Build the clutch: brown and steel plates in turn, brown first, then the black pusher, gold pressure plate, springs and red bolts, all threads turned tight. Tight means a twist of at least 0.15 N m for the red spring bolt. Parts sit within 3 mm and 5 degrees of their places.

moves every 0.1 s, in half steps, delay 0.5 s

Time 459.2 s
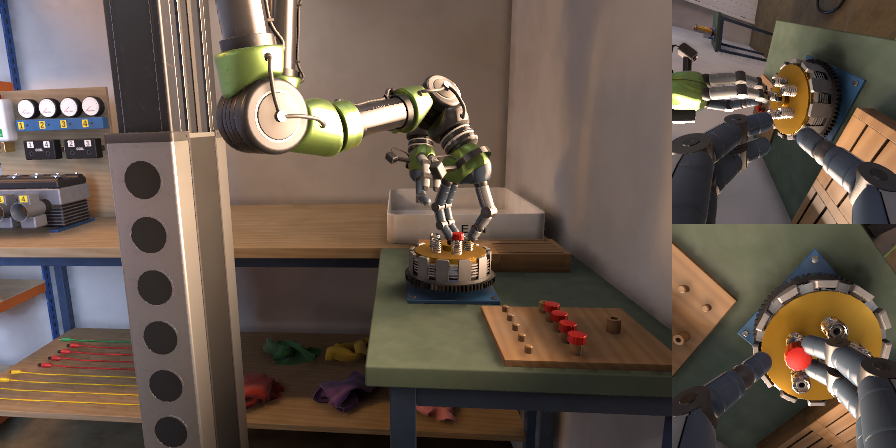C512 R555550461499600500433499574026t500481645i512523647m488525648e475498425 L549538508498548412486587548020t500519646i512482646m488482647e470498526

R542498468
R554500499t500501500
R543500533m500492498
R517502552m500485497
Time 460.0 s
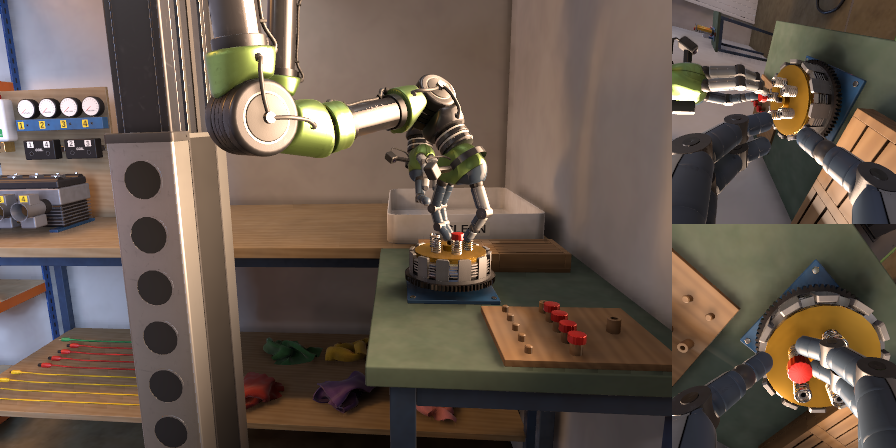C512 R554549459500600501433499574025t500482645i512518646m488530649e473498423 L549538508498548412486587548020t500519646i512482646m488482647e470498526

R476500443
R505500445t500510498
R522498481
R522500517t500502499
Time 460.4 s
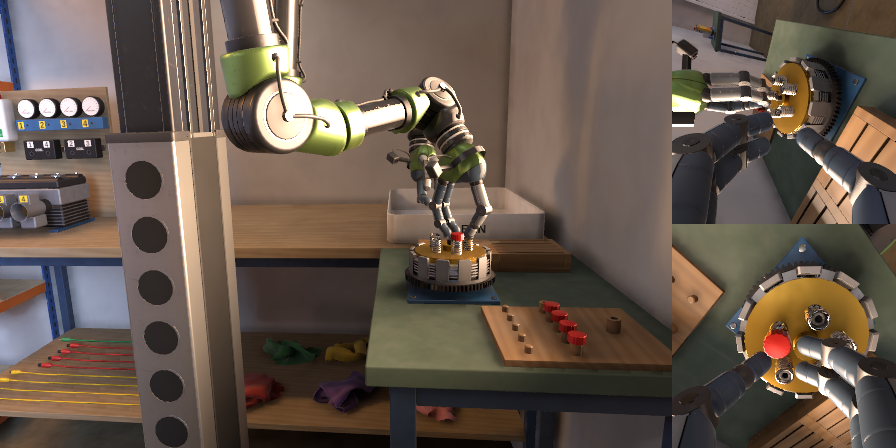C512 R554550467500600500433500574020t500480646i512519647m488516645e475498426 L550539508498548412486587548020t500519646i512482646m488482647e470498526

R514502528t500499500m500495499
Rm500495499
hold
Rm500499500
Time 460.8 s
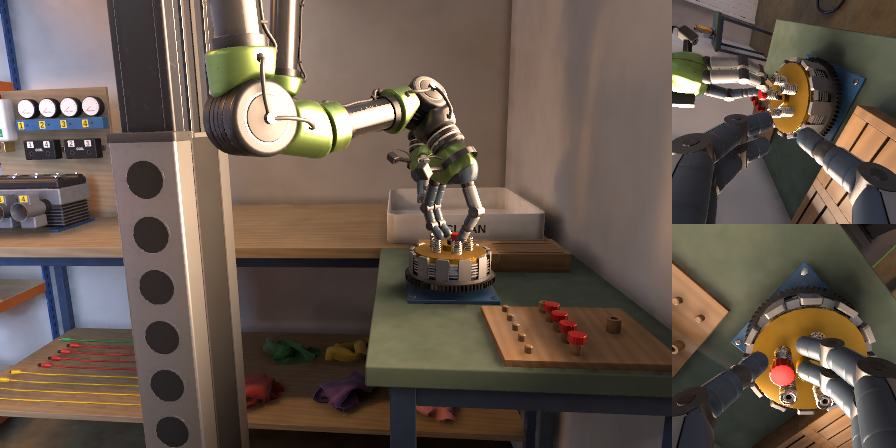C512 R551549460500600500433500574022t500479646i512518646m488518646e470498421 L549538508498548412486587548020t500519646i512482646m488482647e470498525

hold
Rm500501500
R498498500
hold
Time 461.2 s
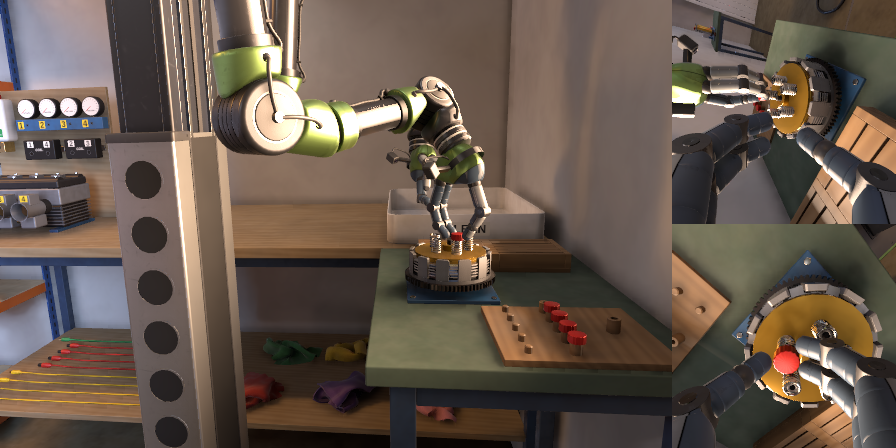C512 R554550463500600500433500574020t500481645i512518646m488519647e473498424 L550539508498548412486587548020t500519646i512482646m488482647e470498526

R500498502
hold
hold
hold
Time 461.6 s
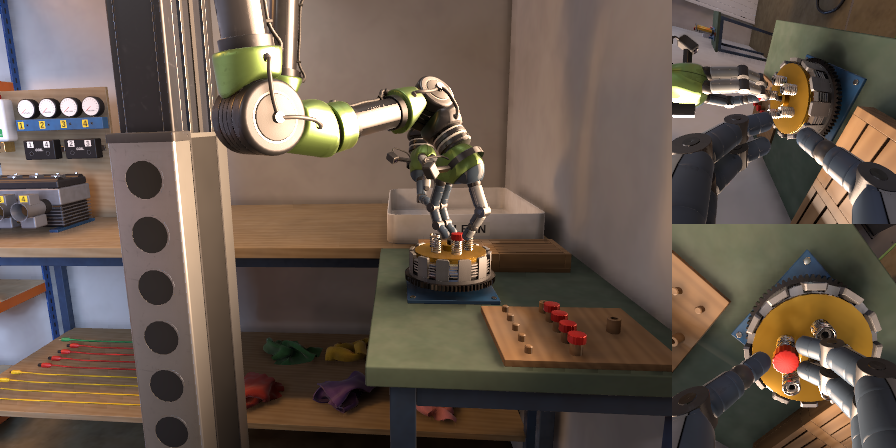C512 R553550463500600500433500574021t500480645i512518646m488518647e473498424 L549539508498548412486587548020t500519646i512482646m488482647e470498526

R488498518
R478500531
R470500514
R469500482t500506499
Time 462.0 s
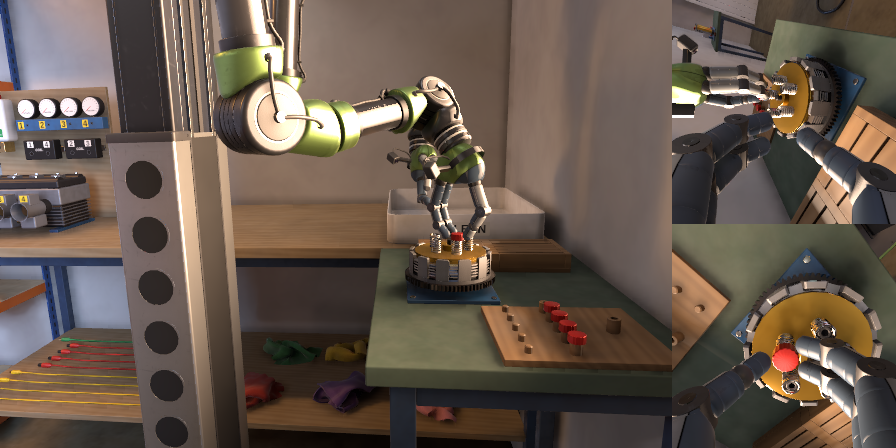C512 R554550463500600500433500574021t500480645i512518646m488519647e473498424 L550539508498548412486587548020t500519646i512482646m488482647e470498526

R490502457t500512498
R516500450t500513497
R544498470t500507498
R552500497t500501500
